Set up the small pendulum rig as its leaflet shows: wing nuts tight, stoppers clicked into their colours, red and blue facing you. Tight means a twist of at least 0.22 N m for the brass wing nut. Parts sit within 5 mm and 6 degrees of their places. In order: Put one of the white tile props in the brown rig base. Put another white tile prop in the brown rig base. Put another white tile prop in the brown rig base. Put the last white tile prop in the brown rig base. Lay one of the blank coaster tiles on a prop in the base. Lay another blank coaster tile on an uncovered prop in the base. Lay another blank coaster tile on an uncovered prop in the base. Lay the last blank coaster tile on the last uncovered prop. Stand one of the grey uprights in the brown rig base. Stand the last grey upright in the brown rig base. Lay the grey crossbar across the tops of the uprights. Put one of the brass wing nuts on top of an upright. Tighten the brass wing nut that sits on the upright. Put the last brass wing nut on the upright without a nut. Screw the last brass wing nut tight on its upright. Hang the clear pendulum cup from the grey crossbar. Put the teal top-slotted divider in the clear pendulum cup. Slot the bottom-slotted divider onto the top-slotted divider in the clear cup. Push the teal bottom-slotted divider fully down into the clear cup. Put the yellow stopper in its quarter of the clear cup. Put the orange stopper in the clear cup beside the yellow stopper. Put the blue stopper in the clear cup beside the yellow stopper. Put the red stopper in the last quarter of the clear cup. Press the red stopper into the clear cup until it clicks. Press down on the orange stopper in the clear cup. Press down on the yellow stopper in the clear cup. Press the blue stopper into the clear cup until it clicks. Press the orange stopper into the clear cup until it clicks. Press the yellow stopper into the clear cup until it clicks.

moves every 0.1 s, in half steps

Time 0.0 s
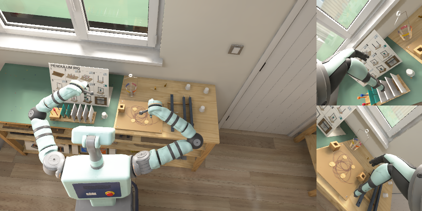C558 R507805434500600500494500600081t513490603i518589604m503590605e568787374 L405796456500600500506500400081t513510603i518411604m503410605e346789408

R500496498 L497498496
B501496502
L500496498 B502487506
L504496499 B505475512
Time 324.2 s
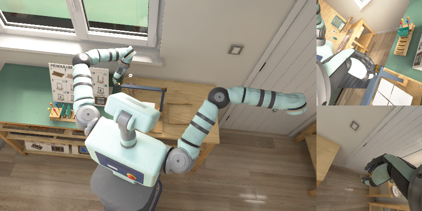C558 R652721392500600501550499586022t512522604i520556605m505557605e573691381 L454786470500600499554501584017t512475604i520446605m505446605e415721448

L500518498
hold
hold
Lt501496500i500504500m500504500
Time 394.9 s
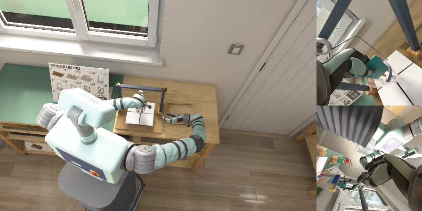C558 R530810428425525561434467432022t512522604i520556605m505557605e562764361 L489824460498600507495507400000t513467605i520455605m505455605e415792424

hold
hold
hold
hold
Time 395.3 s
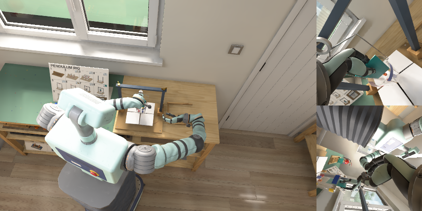C558 R530810428425525561434467432022t512522604i520556605m505557605e562764361 L489824460498600507495507400000t513467605i520455605m505455605e415792424

hold
hold
hold
hold
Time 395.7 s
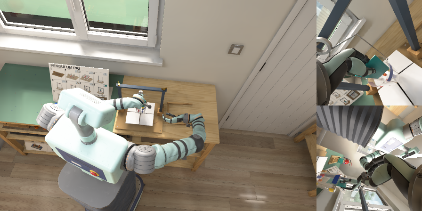C558 R530810428425525561434467432022t512522604i520556605m505557605e562764361 L489824460498600507495507400000t513467605i520455605m505455605e415792424

hold
hold
hold
hold
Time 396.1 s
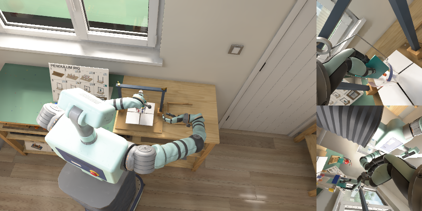C558 R530810428425525561434467432022t512522604i520556605m505557605e562764361 L489824460498600507495507400000t513467605i520455605m505455605e415792424

hold
hold
hold
L498498500498502500500
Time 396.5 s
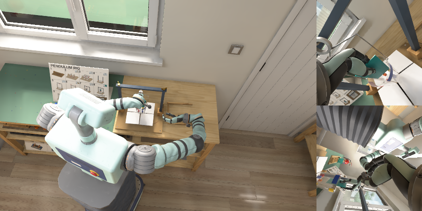C558 R530810428425525561434467432022t512522604i520556605m505557605e562764361 L489824460498600507495507400000t513467605i520455605m505455605e415792424

L498498500498502502500
L498496500
hold
hold
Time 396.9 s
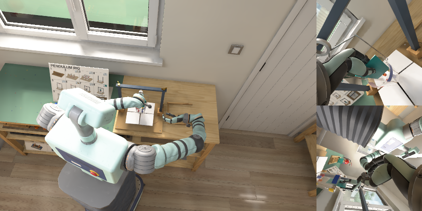C558 R530810428425525561434467432022t512522604i520556605m505557605e562764361 L490824460497600506494506400000t513467605i520455605m505455605e415792424

hold
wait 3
L498502498
L500508498
L500510498
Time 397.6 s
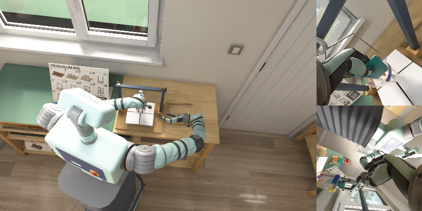C558 R530810428425525561434467432022t512522604i520556605m505557605e562764361 L490826460497600506494506400000t513467605i520455605m505455605e415792424

L500510498
L500510498
L498508500
L498508500
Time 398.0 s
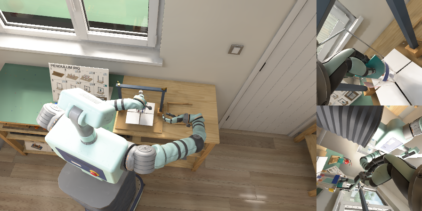C558 R530810428425525561434467432022t512522604i520556605m505557605e562764361 L490829460497600506494506400000t513467605i520455605m505455605e415792423

L500508498
L500504498
L498500498
hold
hold
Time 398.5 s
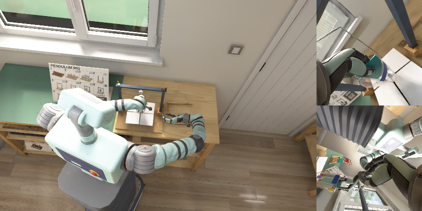C558 R530810428425525561434467432022t512522604i520556605m505557605e562764361 L491830460497600506494506400000t513467605i520455605m505455605e416792423

hold
L496496499
L494496499
hold
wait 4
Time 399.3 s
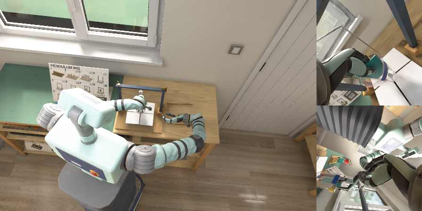C558 R530810428425525561434467432022t512522604i520556605m505557605e562764361 L490830460497600506494506400000t513467605i520455605m505455605e415792423

L498502498
L498506498
L498508500
L496508501
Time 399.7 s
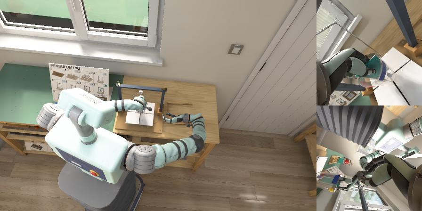C558 R530810428425525561434467432022t512522604i520556605m505557605e562764361 L490832460497600506494506400000t513467605i520455605m505455605e415792423

L496506499e499496506
L498506498
hold
L498498498t501498499
Lt500499500i500501500m500501500
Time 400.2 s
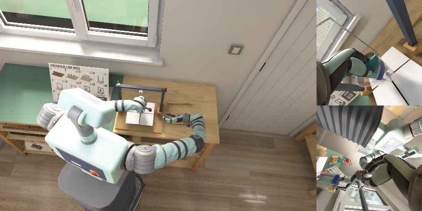C558 R530810428425525561434467432022t512522604i520556605m505557605e562764361 L490834460497600506494506400000t513467605i520455605m505455605e415792424

Lt500501500i500499500m500499500
Lt500501500i500498500m500498500
Lt500502500i500497500m500497500
Lt500503500i500497500m500497500
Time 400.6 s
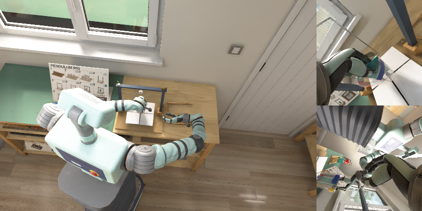C558 R530810428425525561434467432022t512522604i520556605m505557605e562764361 L490834460497600506494506400004t513469605i520453606m505453606e415792424

Lt500503500i500497500m500497500
hold
hold
hold
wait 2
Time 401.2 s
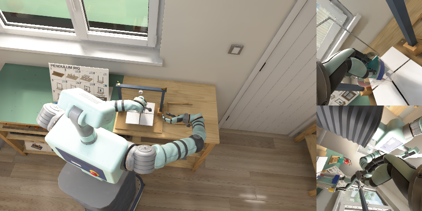C558 R530810428425525561434467432022t512522604i520556605m505557605e562764361 L490834460497600506494506400008t512472605i520451606m505450606e415792424

L497482496509496493500
L497466494518492487500
L495462493519492489500
L495464493517494493500
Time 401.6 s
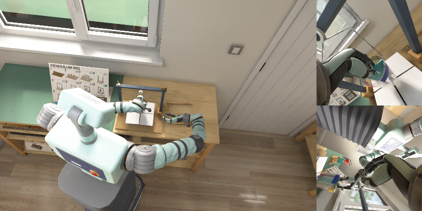C558 R530810428425525561434467432022t512522604i520556605m505557605e562764361 L490827460503598517499517402009t512472605i520451606m505450606e413794422

L495466491515502504500
L492470485510510515500
L490480475510510515500e498502498
L489490465511506506500e495508491
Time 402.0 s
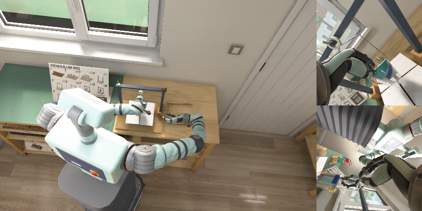C558 R530810428425525561434467432022t512522604i520556605m505557605e562764361 L489822456497596526492526404009t512472605i520451606m505450606e413795421

L491490455513496494500e496520474
L494486448512488486500
L496484446501492490500
L494486448486502498500t500501500i500498500m500498500
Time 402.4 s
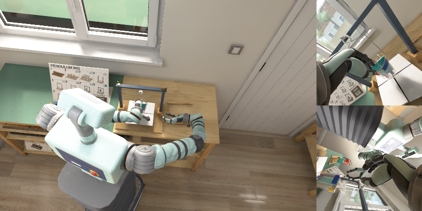C558 R530810428425525561434467432022t512522604i520556605m505557605e562764361 L488820445503596529498529404009t512472605i520450606m505450606e413800414

L480498462481510511500t500502500i500497500m500497500
L464510477481518519500
L445518486479524519500e453510511
L430524490476526516500e434510516
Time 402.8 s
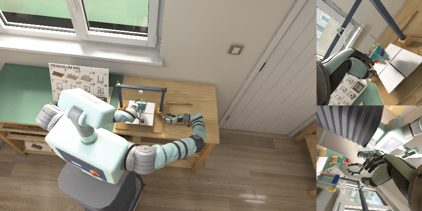C558 R530810428425525561434467432022t512522604i520556605m505557605e561764361 L479823439494599514481513403013t512473605i520448606m505447606e407803411

L422522493476524514500e423508515
L420518492475524510500
L416514494473526508500
L411510499473528506500
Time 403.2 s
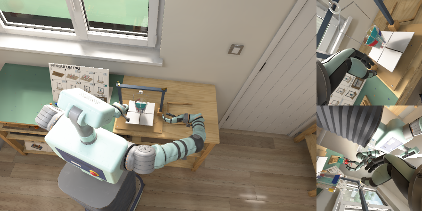C558 R530810428425525561434467432022t512522604i520556605m505557605e561764361 L461827437488599497462492408014t512474605i520448606m505447606e389804414

L406504506472526500500e390474524
L398496511473526496500
L393488516475524492500
L392482520478522487500
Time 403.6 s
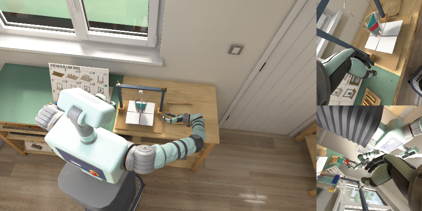C558 R530810428425525561434467432022t512522604i520556605m505557605e561764361 L439826439490598480444478420014t512474605i520448606m505447606e362797417

L392478524481520483500
L395474526487518480500e379434461
L394472524495518477500e391436443
L394470522500516476500e401434434
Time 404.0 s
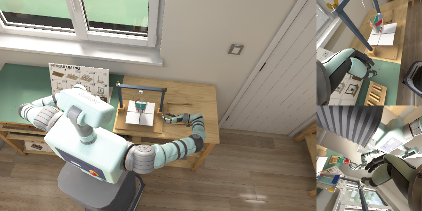C558 R530810428425525561434467432022t512522604i520556605m505557605e561764361 L416821444503596474430483431014t512474605i520448606m505447606e335782409

L393470518506516475500e416436423
L395472511511516476500e433444413
L394476505519516479500e450460404
L395478501526516482500e467478400
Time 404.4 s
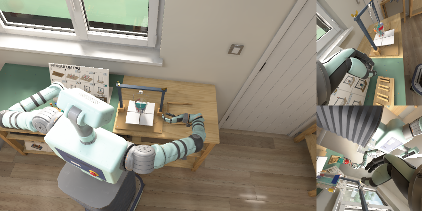C558 R530810428425525561434467432022t512522604i520556605m505557605e561764361 L394815447517597483420504440014t512474605i520448606m505447606e320770390

L404486496529518488500e484498407
L412492493531518493500
L422500491532518499500
L430506490533518503500
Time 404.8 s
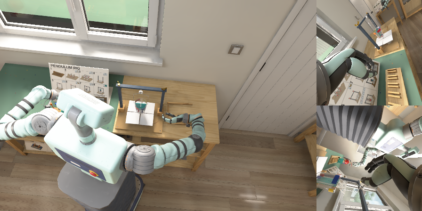C558 R530810428425525561434467432022t512522604i520556605m505557605e561764362 L376814446520598504413520455014t512474605i520448606m505447606e318771371

L438516489531518506500
L442522490532518510500
L448528491530518514500
L454536493529518516500
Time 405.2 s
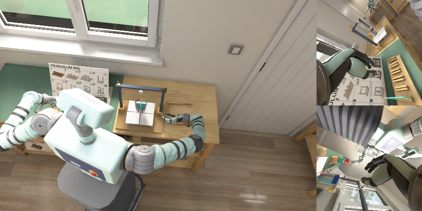C558 R530810428425525561434467432022t512522604i520556605m505557605e561764362 L364820445515596525406522473014t512474605i520448606m505447606e322777360

L461542494527520516500
L465548497525520519500
L467554499523522521500
L469560498523522521500
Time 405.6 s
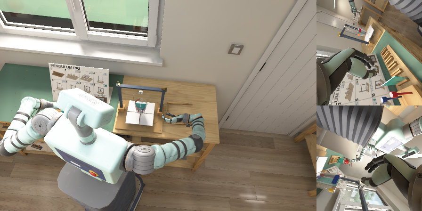C558 R530810428425526561434467432022t512522604i520556605m505557605e561764362 L355832445508591541401512492014t512474605i520448606m505447606e328783356

L474566500521522521500
L478566499519522521500
L488540498512514514500
hold
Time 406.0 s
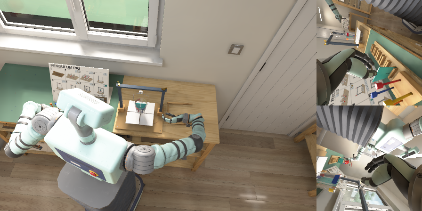C558 R530810428425526561434467432022t512522604i520556605m505557605e561764362 L352843445503586551400500506014t512474605i520448606m505447606e333790357

hold
L500496498
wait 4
L500496500
hold
hold
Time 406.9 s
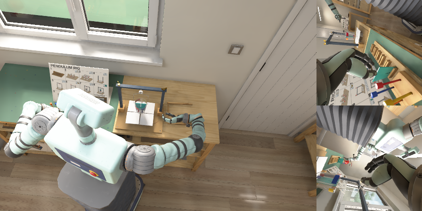C558 R530810428425526561434467432022t512522604i520556605m505557605e561764362 L352843445503586551400500506014t512474605i520448606m505447606e333790357

L503510508
L504524516498500500500
L505526518
L502522516
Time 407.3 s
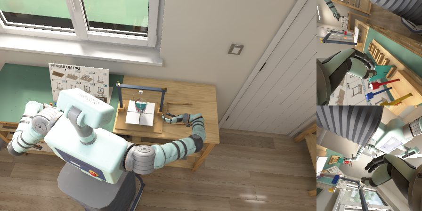C558 R530810428425526561434467432022t512522604i520556605m505557605e561764362 L352848449503587550400500506014t512474605i520448606m505447606e334792361

L500520512
L501520510
L501510506
L500500500
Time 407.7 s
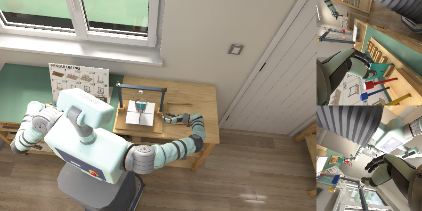C558 R530810428425526561434467432022t512522604i520556605m505557605e561764362 L352852451503587550400500506014t512474605i520448606m505447606e336794364

hold
hold
Lt500495500i500504500m500503500
Lt500493500i500506500m500506500
Lt500493500i500506500
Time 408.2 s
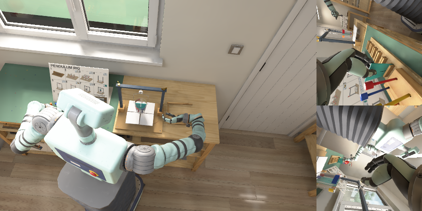C558 R530810428425526561434467432022t512522604i520556605m505557605e561764362 L352852451503587550400500506007t512470605i520451606m505450606e336794364

Lt500493499i500506499m500506499
Li500506499m500506499
Li499502499m500501499
hold
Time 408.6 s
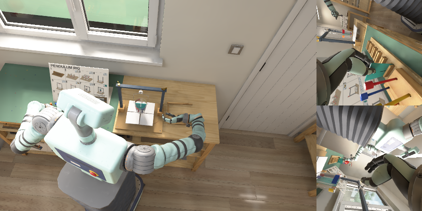C558 R530810428425526561434467432022t512522604i520556605m505557605e561764362 L352852451503587550400500506000t512467605i521455606m506455605e336794364

Lt501496498
hold
L500494500
L500476500e497496496
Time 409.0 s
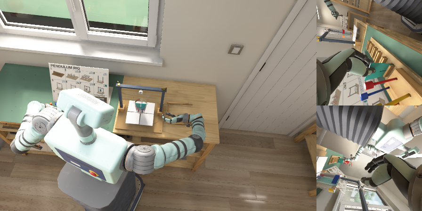C558 R530810428425526561434467432022t512522604i520556605m505557605e561764362 L352851451503587550400500506000t513466604i520454605m505453605e336794364

L500454498
L501440494494502503500
L509436491487502508500
L534434495481502511500
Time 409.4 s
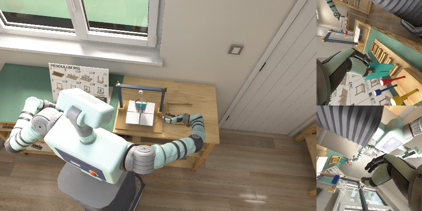C558 R530810428425525561434467432022t512522604i520556605m505557605e561764362 L353840450500589546400497506000t513466604i520454605m506453605e330788363

L563436501480504513500
L584444506483504511500
L594452506485504508500e487484563
L598458506489502506500
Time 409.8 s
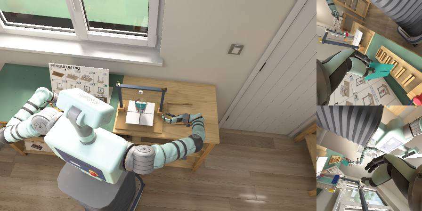C558 R530810428425526561434467432022t512522604i520556605m505557605e561764362 L370828451493594533401489510000t513466604i520454605m506453605e324781374

L598462504493502505500
L597464502492502503500
L599464500494502501500e519506576
L599466498496502501500e529512577
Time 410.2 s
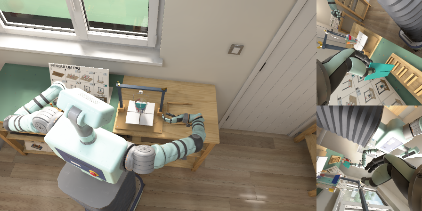C558 R530810428425526561434467432022t512522604i520556605m505557605e561764362 L391821451489595528402485511000t513466604i520454605m506453605e326780390

L600468495496502501500e534512578
L600470493e544514578
L600470489e553518573
L601472487498500498500e563520574
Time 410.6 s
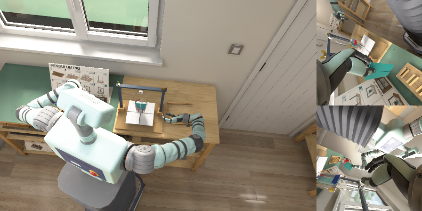C558 R530810428425526561434467432022t512522604i520556605m505557605e561764361 L413815450488596526402484512000t513466604i520454605m506453605e335783407

L601472485e571518572
L598472482500502498500e578518565
L598472480502502498500t500497500m500502500e583518559
L598474478e586516552
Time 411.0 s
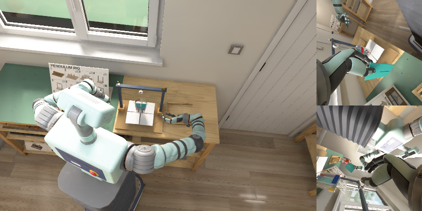C558 R530810428425526561434467432022t512522604i520556605m505557605e562764361 L435810447488596526402484512000t512466604i520454605m506453605e351787422

L597476474503500495500e591514543
L597476470505500495500e592514533
L594478468507500493500e595514525
L594480468509500493500e593512515
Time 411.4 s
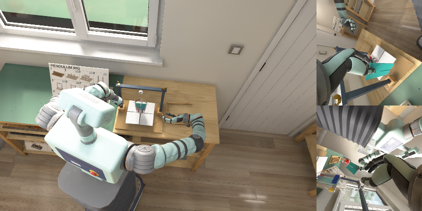C558 R530810428425525561434467432022t512522604i520556605m505557605e562764361 L457805442490595530402486511000t512466605i520454605m506454606e372789431

L594482466509500493500e594512506
L592486468513498490500e590514495
L591494473518498485500
L584504492524498482500
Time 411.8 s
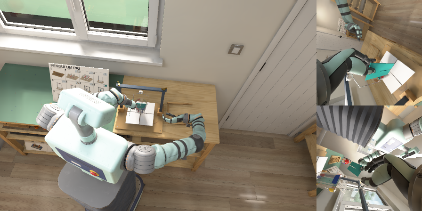C558 R530810428425525561434467432022t512522604i520556605m505557605e561764361 L478803436496592539401492509000t512466605i520454605m506454606e392792430

L570512508525498480500
L538510509518500485500
L509502505
L496498503502500498500
